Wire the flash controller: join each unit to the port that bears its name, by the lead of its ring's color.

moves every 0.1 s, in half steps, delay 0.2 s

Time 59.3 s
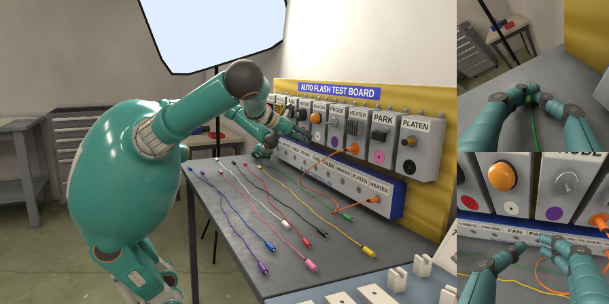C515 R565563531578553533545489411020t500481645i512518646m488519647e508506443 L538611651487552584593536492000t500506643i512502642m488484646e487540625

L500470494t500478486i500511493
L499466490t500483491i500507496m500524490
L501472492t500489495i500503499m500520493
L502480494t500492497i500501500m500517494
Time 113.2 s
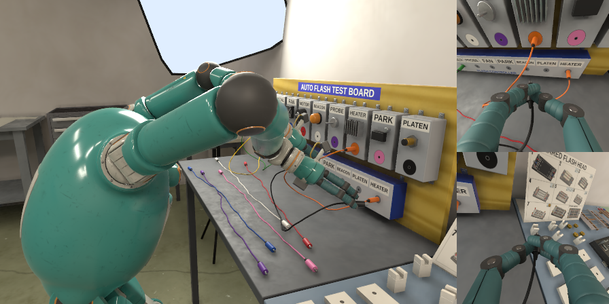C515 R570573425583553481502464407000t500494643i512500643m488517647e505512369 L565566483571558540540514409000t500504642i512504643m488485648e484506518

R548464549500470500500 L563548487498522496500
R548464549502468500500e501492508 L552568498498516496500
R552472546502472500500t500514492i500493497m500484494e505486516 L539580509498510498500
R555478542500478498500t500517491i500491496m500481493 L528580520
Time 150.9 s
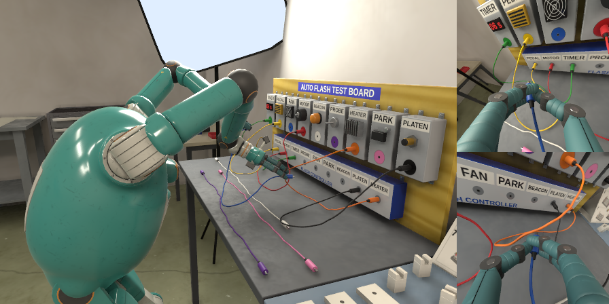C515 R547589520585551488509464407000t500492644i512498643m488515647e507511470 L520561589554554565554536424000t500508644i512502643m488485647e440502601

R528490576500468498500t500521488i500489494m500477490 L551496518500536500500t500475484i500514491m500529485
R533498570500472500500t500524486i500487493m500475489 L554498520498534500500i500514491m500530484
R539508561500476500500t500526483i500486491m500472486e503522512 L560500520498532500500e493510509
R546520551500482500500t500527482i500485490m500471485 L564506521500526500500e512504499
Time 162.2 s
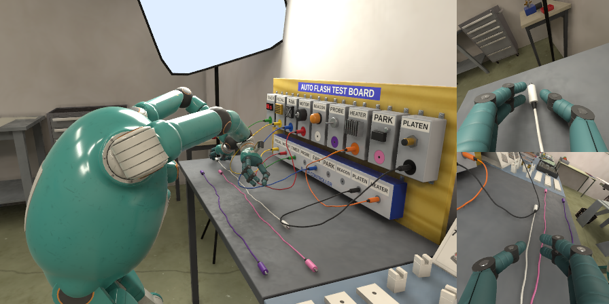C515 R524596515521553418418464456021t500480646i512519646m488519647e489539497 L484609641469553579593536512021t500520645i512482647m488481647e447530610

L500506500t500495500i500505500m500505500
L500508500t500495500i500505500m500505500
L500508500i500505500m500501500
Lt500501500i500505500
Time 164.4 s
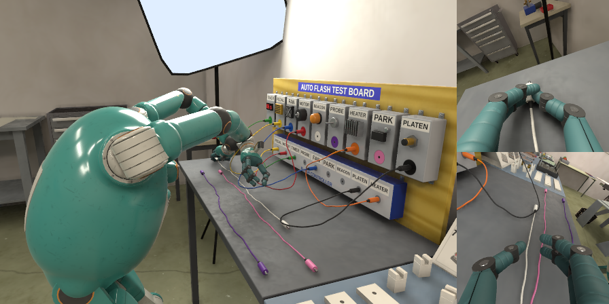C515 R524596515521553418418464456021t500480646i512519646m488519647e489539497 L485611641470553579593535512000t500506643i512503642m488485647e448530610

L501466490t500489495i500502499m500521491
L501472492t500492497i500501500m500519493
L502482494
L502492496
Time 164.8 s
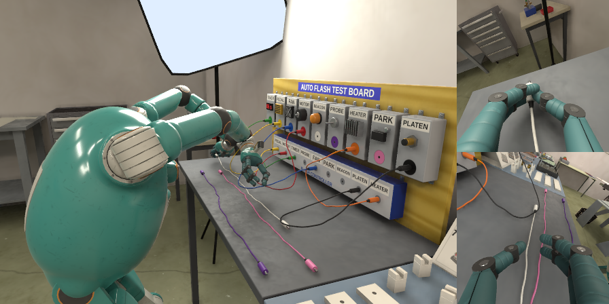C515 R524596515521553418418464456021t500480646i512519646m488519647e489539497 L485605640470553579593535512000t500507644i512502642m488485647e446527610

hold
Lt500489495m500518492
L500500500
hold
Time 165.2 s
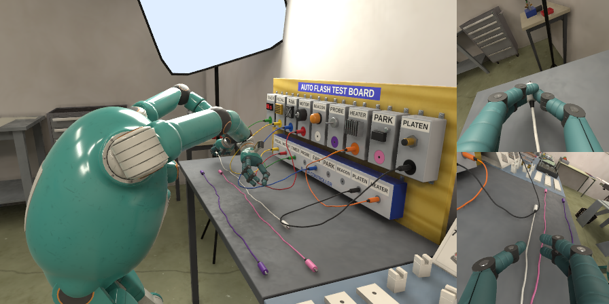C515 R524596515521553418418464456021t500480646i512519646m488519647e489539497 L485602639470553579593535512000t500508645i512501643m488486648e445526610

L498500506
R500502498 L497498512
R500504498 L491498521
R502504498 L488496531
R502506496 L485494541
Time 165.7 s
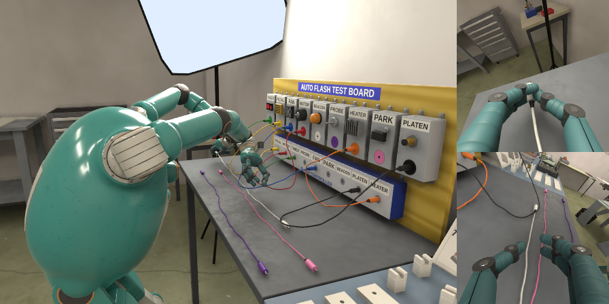C515 R524596515521553418418464456021t500480646i512519646m488519647e489539497 L485602641470553579593535512000t500508645i512501643m488486648e445526610

R502508496 L482494549
R502508496 L480494556
R504508496 L480494556500500502500
R504508494 L480494556
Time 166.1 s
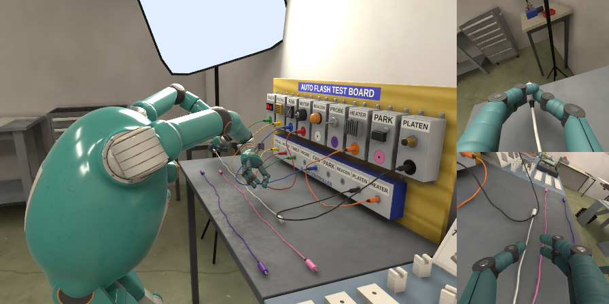C515 R525598514521553418418464456021t500480646i512519646m488519647e489539497 L481601650469553579593535512000t500508645i512501643m488486648e439526612

R502508494 L480494556
R502508496 L480492556
R502508496 L480492556
R502508496 L480494556
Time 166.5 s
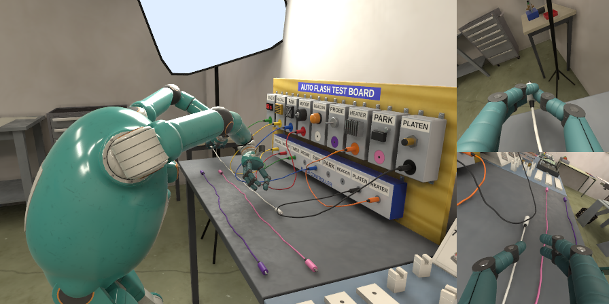C515 R525599513521553418418464456021t500480646i512519646m488519647e490539496 L477599663469553579593536513000t500508645i512501643m488486648e434527615

R502506496 L482494551
R502506496 L485494543
R502506496 L487494535
L490496525
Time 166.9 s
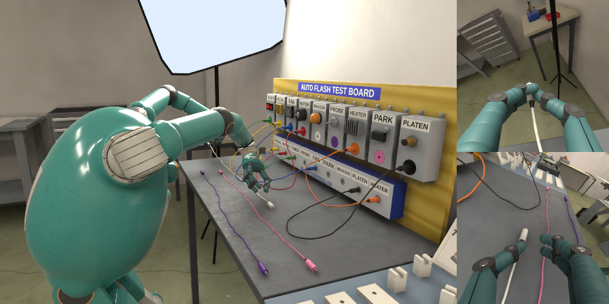C515 R525601512521553418418464456021t500480646i512519646m488519647e491539496 L473598674469553579593536513000t500508645i512501643m488486648e429527616

L495498514
R500500500 L498500506500498500500
hold
hold
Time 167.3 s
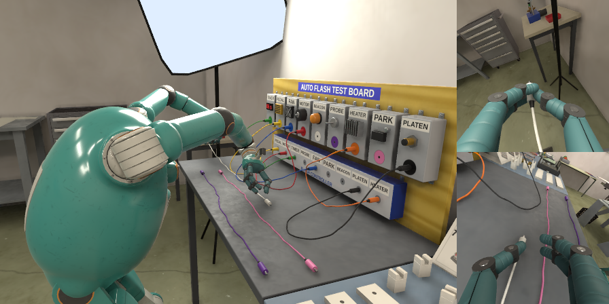C515 R526602512521553418418464456021t500480646i512519646m488519647e491539496 L471597679469553579593536513000t500508645i512501643m488486648e427528616

R502500502
R504500504500498500500
R509502507
R511502511500496500500
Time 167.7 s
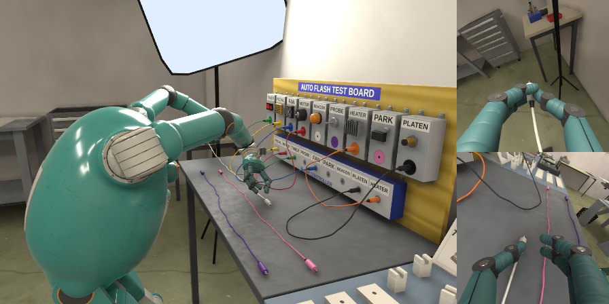C515 R526602512521553418418464456021t500480646i512519646m488519647e491540496 L471597679468553579592536513000t500508645i512501643m488486648e427528616

R513502513500496500500
R513502511500496500500
R509502507
R504500506
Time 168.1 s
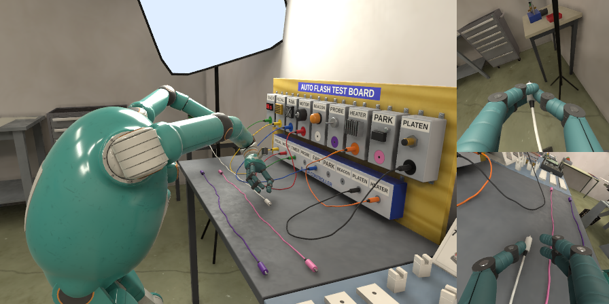C515 R529602514523553419419464454021t500480646i512519646m488519647e490544497 L471597679468553579592536513000t500508645i512501643m488486648e427528616

hold
Lt500490496
hold
hold
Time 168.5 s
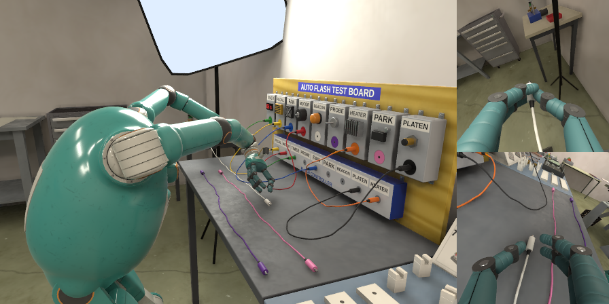C515 R529602515524553419419464453021t500480646i512519646m488519647e489547497 L471597679468553579592536513000t500508645i512501643m488486648e427528616

R504504494
R505508488e515490491
R507514483e519492487
R507522481500500498500
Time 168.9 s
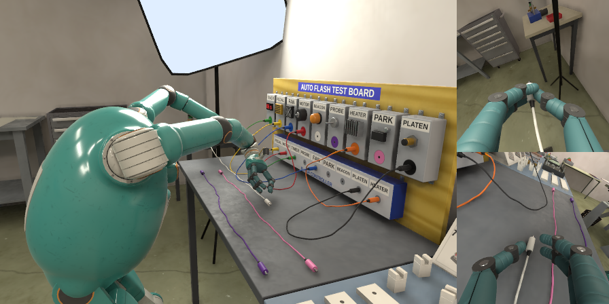C515 R530603515524553419419464453021t500480646i512519646m488519647e489546497 L471597679468553579592536513000t500509645i512501643m488486648e427528616

R505526486
R503524492
R500518498
R500512500
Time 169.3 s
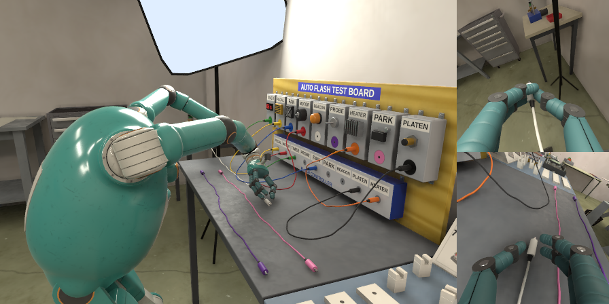C515 R531607511524553419419465453021t500480646i512519646m488519647e493546495 L471597679468553579592536513000t500509645i512501643m488486648e428528616

hold
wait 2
R498502500t500506500i500495500m500495500
R498506500500500502500
R498508500t500506500i500495500m500495500
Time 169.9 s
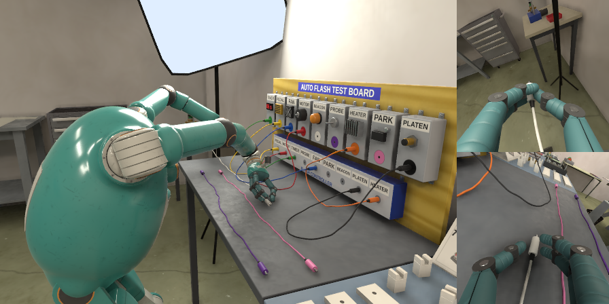C515 R531609511524553419419465453021t500481646i512519646m488519647e493548495 L471597679468553579592536513000t500509645i512501643m488486648e428528616

R498508500t500506500i500495500m500495500
R498510500t500505500i500495500m500495500
R498510500t500499500i500495500m500499500
Rt500498500i500495500m500499499
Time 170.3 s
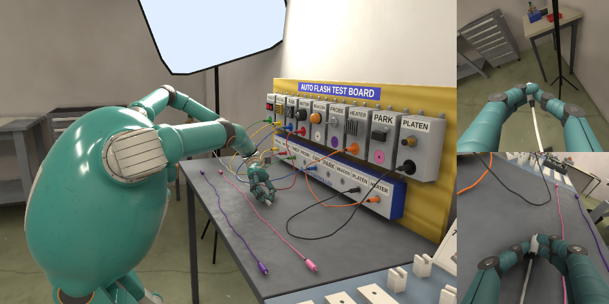C515 R531610511524553419419465453009t500488646i512513647m488515647e492549495 L471597679468553579592536513000t500509645i512501643m488486648e428528616

Ri500495500
Ri500495500
Rt500510496i500492496m500489496
R498508500t500522488i500485491m500479491
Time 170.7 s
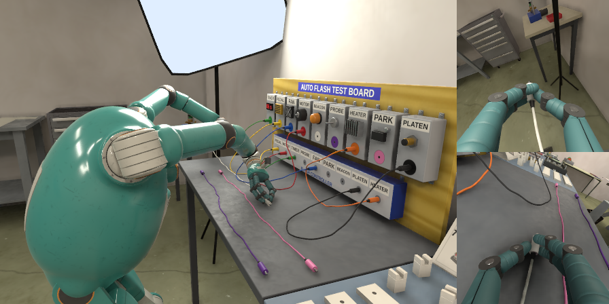C515 R531610511524553419419465453005t500489645i512508647m488516647e492550495 L471597679468553579592536513000t500509645i512501643m488486648e428528616

Rt500530481i500479487m500472486 Lm500519491
Rt500527483i500484490m500471486
Rt500525484
Rm500470485
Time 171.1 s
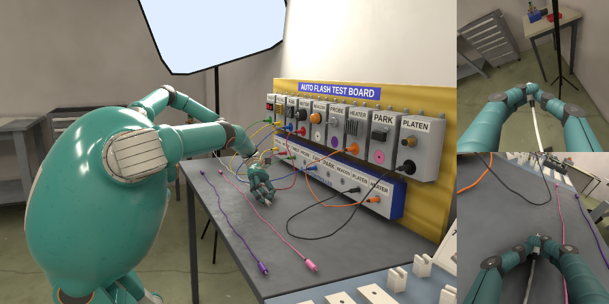C515 R531611511524553419419464453000t500493643i512499642m488516647e492550495 L471597679468553579592536513000t500509645i512501643m488486647e428528616

hold
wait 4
R498504500
R498500500
R498490500
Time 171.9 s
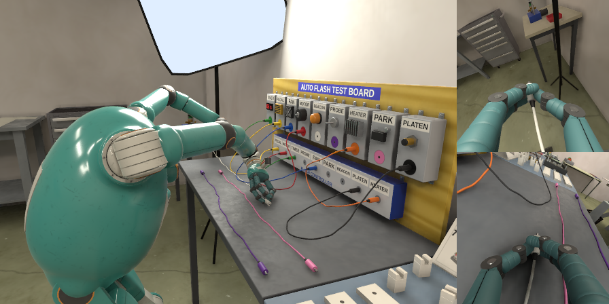C515 R531611511524553419419464453000t500494643i512498642m488516647e492550495 L471597679468553579592536513000t500509645i512501643m488486647e428528616

R498480502
R498470506t500520489i500491495m500474488
R497466508t500514493i500495498m500478491
R499470508t500509496i500499499m500483493
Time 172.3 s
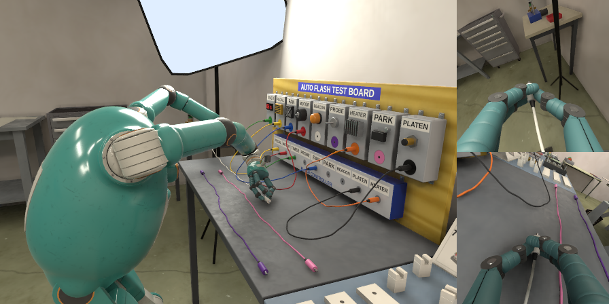C515 R531608512524553419419464453000t500494643i512498642m488516647e493547495 L471597679468553579592536513000t500509645i512501643m488486647e428528616

R498482506t500509496i500499499
R498492504
hold
hold
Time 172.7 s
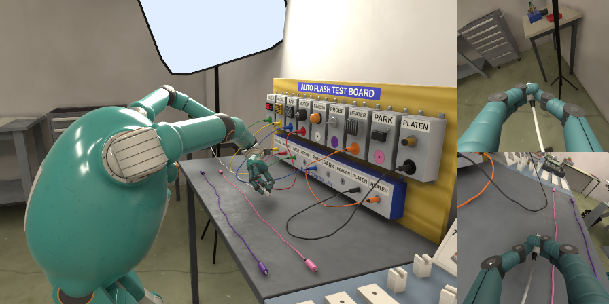C515 R530602513524553419419464453000t500493644i512500643m488516647e492544495 L471597679468553579592536513000t500509645i512501643m488486647e428528616

hold
R502500500500498500500 L503498492500502500500
R506498500500496500500 L511496483500506500500
R510494497500490500500 L520490468500510500500
R512494497500484500500 L529486452500514500500
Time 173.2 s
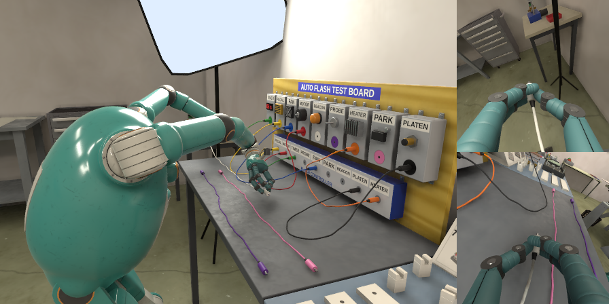C515 R530602513524553419420464453000t500493644i512500643m488516647e492544496 L471597679469553579592536513000t500509645i512501643m488486647e427528616

R516492497500478500500 L539482435500520500500
R522490496500474500500 L548480422500524500500
R524488496500472500500 L552476416500526500500
R524488496500472500500 L554476414498528500500
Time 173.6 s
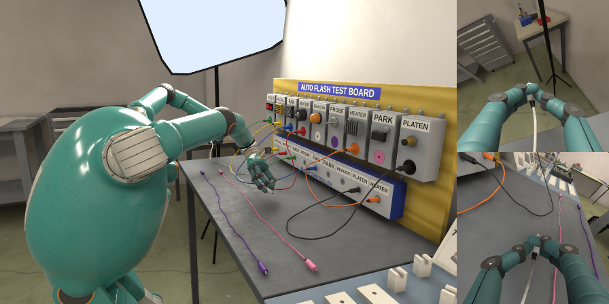C515 R533601513533553422425464444000t500493644i512500643m488516647e493538494 L478594669478553582593536502000t500509645i512501643m488486647e426526616

R524488496500470500500 L554476412498528502500
R524488494502470500500 L554476412500528502500e525482488
R524488494502470500500 L554476414500528500500e529480486
R526488494500468500500 L554476414500528500500
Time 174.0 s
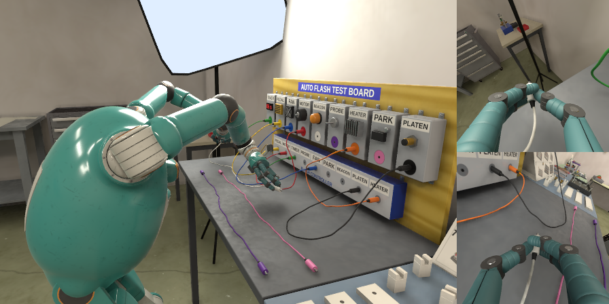C515 R539598512550553431440464429000t500493644i512500643m488516647e494528491 L490589650495553584592536483000t500509645i512501643m488486647e428523615

R526486494500468500500e518462471 L554476414500530500500
R524488494500470500500e520470468 L554476414498530500500
R524488494500468500500 L554474414498530500500
R526488494500468500500e517468465 L554476414500530500500
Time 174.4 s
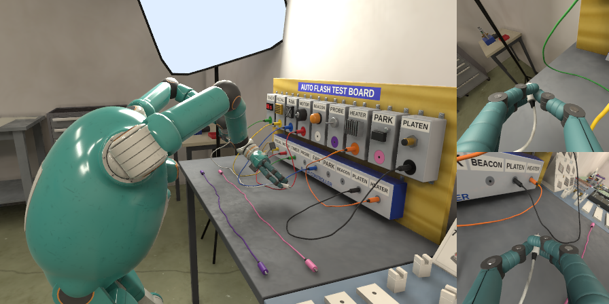C515 R545596511565553445458464416000t500493644i512500643m488516647e497518486 L502584630514553584585536463000t500509645i512501643m488486647e434519612

R524490494500468500500e525474458 L552478416500530500500
R526488494500468500500e523476458 L554476416500530500500
R526484494500468500500 L556474414500530500500e536480473
R523490492500470500500e519476456 L554478414498530500500
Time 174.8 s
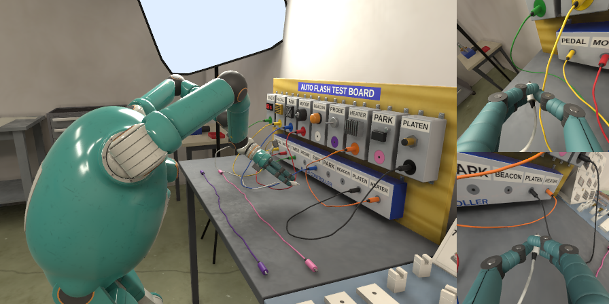C515 R550593511576553462480464409000t500493644i512500643m488516647e501511478 L514578611532554578575536444000t500509645i512501643m488486647e442515608

R526482494500470498500e528482446 L554470416498530498500
R525492492500468500500e528490448 L552478416500530502500
R528490494500468500500e526488444 L556476416500530500500
R528486494500470500500e529494438 L554474416500528500500
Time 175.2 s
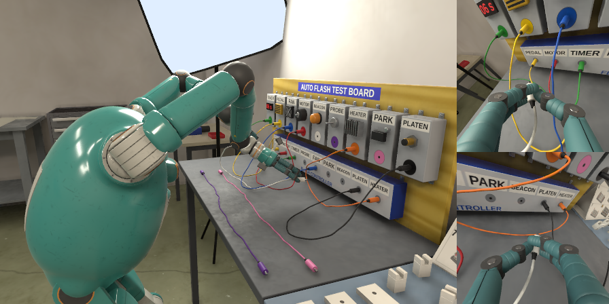C515 R556590510583553481501464407000t500493644i512500643m488516647e506506468 L526573592549554568560536429000t500509645i512501643m488486647e450511601

R526488494500470500500e527496436 L554476414500528500500
R525492492500470500500e525500436 L554476414498530500500
R528490494500472500500e525504434 L554474416498530500500
R532494496500474500500 L554474418500528500500
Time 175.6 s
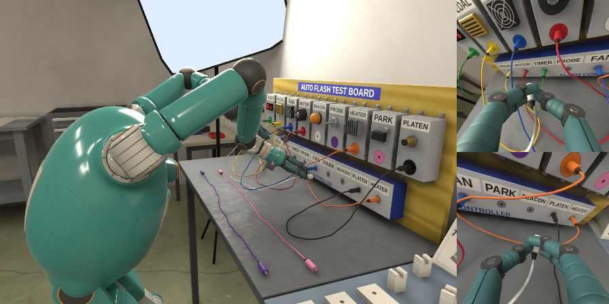C515 R562588509585553501523464410000t500493644i512500643m488516647e511504455 L539568573562554556543536417000t500509645i512501643m488486647e458508594

R536506499500478500500 L559480423500526500500
R542514505500484500500 L561484433500524500500
R549524508500490500500 L565490453500518498500t500488494i500503498m500519491
R551530512502494500500 L568496471500514498500
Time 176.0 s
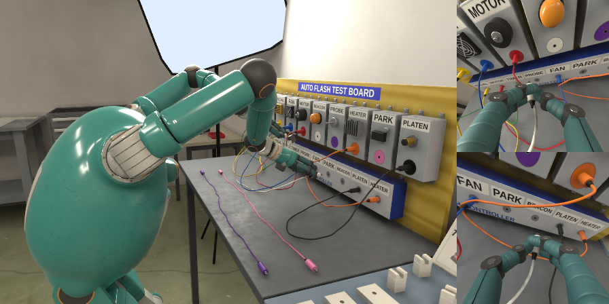C515 R568587509583553518541464416000t500493644i512500643m488516647e516506443 L551562554573555542525536410000t500509645i512501643m488486647e464507586

R545528515 L566504491500510500500
R539522513500498498500 L558508504
R529514510 L543508511t500485492i500505497m500522489
R521508507500500500500e501508512 L529506510t500485493i500504498m500521490
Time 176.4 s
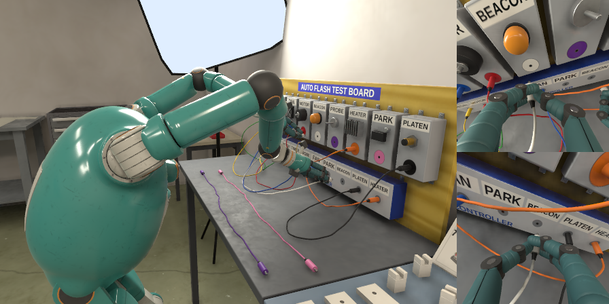C515 R579592511582553522545465418000t500493644i512500643m488516647e519513443 L566561547577555534515536408000t500509645i512502643m488486647e471510580

R512502505 L517502507t500490495i500501499m500518492e504500494
R506500504 L510500501
L504500500
hold
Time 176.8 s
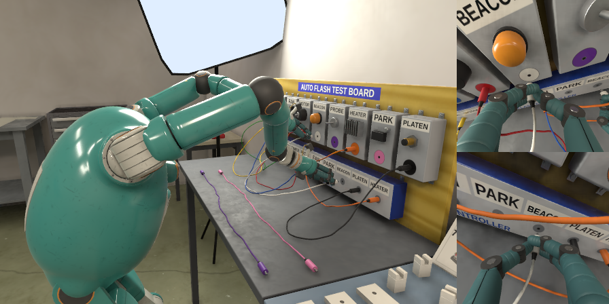C515 R584595513582553522545464418000t500493644i512500643m488516647e520515445 L573563549577555533514536408000t500509645i512502642m488486647e474512578

hold
hold
hold
hold
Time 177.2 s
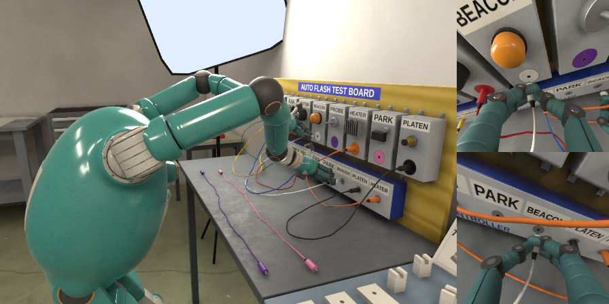C515 R584594513582552522545464418000t500493644i512500643m488516647e520515445 L574563549577555533514536408000t500509645i512501642m488486647e474512577

R504502500 L504500504500504498500
R508502499e506512494 L506500506500506498500
R510502501e509516487 L508500505500506500500
R510502501500498502500e507514491 L510500505500504500500
R510502501t500509496m500482493e505510492 L508500503
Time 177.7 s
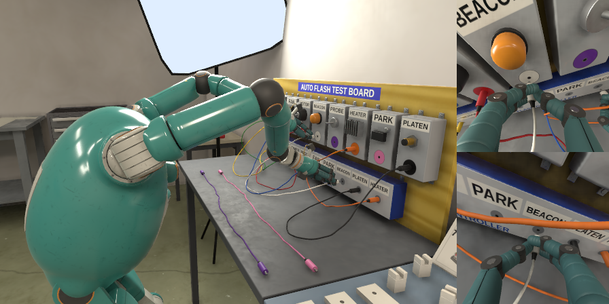C515 R585595513582553522545464418000t500493644i512500643m488516647e521517445 L574563549578554531512536407000t500509645i512501642m488486647e474512578

R510496503500500500500 L508496503
R508504501 L510502503
R512500503 L512500505
R512500503 L512502505t500488494i500503498m500519491
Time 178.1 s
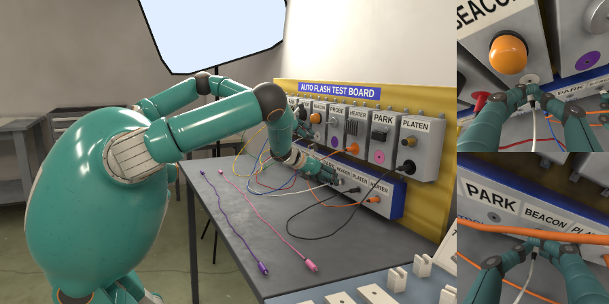C515 R587595514581553523546464419000t500492644i512500643m488515647e522519443 L576563550579554530511536407000t500509645i512501642m488486647e474513579

R514500503t500512495i500496498m500481492 L513504507t500484492i500505497m500521490
R516500503t500515493i500493497m500479491 L517504509t500481490i500507496m500523488
R518502503t500518491i500491496m500476489 L519504511t500478488i500509495m500525487
R522502504t500521488i500490494m500474487 L521504512t500476486i500511494m500528485
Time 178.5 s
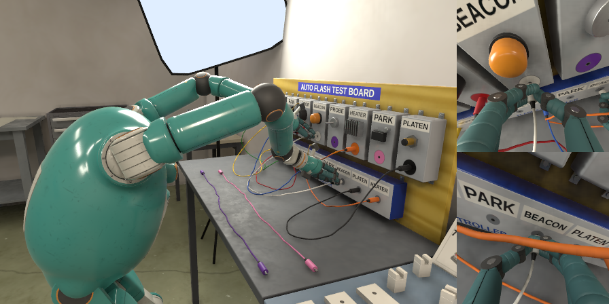C515 R588595514581554523546465419000t500492644i512500643m488515647e522520444 L577563550579554530510535407000t500509644i512502642m488487647e474514578

R529502506t500523486i500488493m500472486 L525506514t500474484i500512493m500530484
R530502504t500526484i500487492m500470485 L527510516t500474485
R526504504i500487492 L527510518t500472482m500527487
Rt500527482m500472487
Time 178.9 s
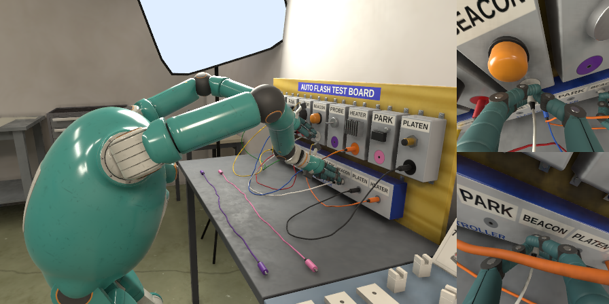C515 R590595515581554523546465419000t500493644i512497642m488515647e522521444 L579563551579554529510535407000t500508644i512504641m488487646e475514578

hold
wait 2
R514502501t500514493i500494497m500485495 L511502509t500485493i500505497m500515495
R504500498500500500500t500499500i500499500m500499500 L502500502500500500500t500500501i500501500m500501500
R502500500t500499500i500501500m500501500 L502500502t500501500i500499500m500499500
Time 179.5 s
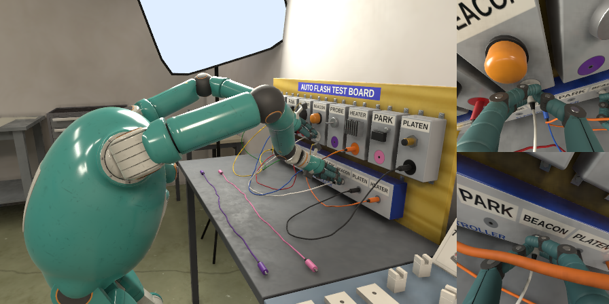C515 R590595515581554523546465419000t500494643i512496642m488515647e522521445 L579563551579554529510535407000t500508643i512504641m488487646e476515577

R502502500t500498500i500503500m500502500 L502500502t500502500i500497500m500498500
R498500498t500497500i500504500m500503500 L498500500t500503499i500496500m500497499
R492498497t500493501i500513502m500506500 L490500499t500506500i500487502m500494499
R481496493t500492501i500516503m500505499 L480496495t500507501i500484504
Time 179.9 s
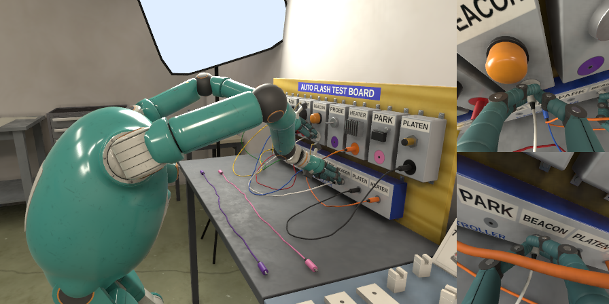C515 R590595515581554523546465419000t500491644i512498642m488517647e522520444 L579563551579554529510535407000t500510644i512503641m488484647e475514578

R469490490t500493501i500515503m500501499e495480488 L469490490t500506501i500485504m500498500
R455480487i500510503m500497500e491468487 L457478483t500504501i500489503m500501500
R443474484i500506502m500497500e487462481 L447468482i500493502e488482505
R434466479500504500500e485458481 L439462482500498500500e469464512
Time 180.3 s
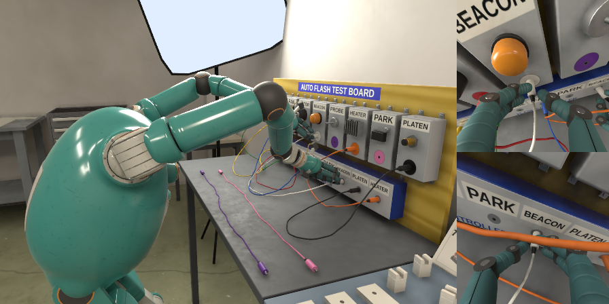C515 R586594513581554523546465419017t500483645i512512644m488522647e522518442 L575562550579554529510535407016t500517645i512489644m488479646e473513579

R428470473500508500500t500499501e483460485 L435466489500494500500e469460508
R424460476500514500500 L436460497500488500500t500501500e470460504
R418478472498522502500i500501500 L436486507498480502500e482478501
R418486472500528500500 L441500518500472500500e490484497
